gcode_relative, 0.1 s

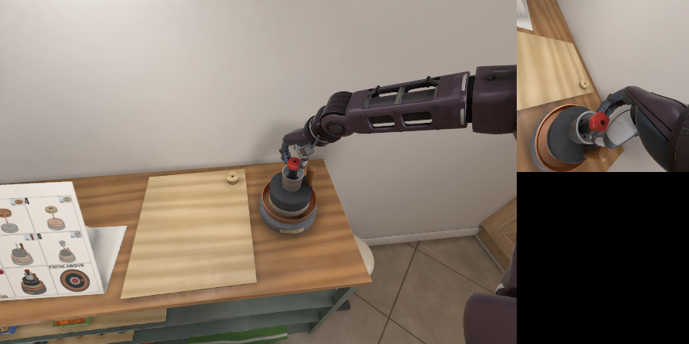R 539 -153 221, -8 -4 -100, 85 51 -9, 29, tips 12 18 104, 20 59 105, 5 61 105, -8 35 48, -18 34 43. Base. Camera 130 -11 664, 66 -8 -75, -13 -99 0

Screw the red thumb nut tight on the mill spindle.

G91 G1 X0.8 Y-0.5 Z0.6 A0.0 B0.1 C-9.0 S14.7
M100 (ring) 0.1 1.0 -1.0
